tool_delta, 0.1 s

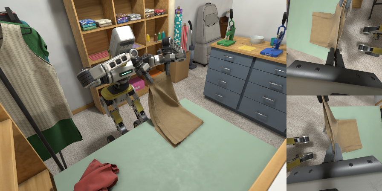R 11 509 888, 49 87 -7, 57 -38 -73, 6. L 127 508 978, -5 87 -49, -56 38 74, 5. Base. Camera 1523, -4 57 82, 100 7 0

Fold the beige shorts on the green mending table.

R509503476504500501499 L508498476496500499499
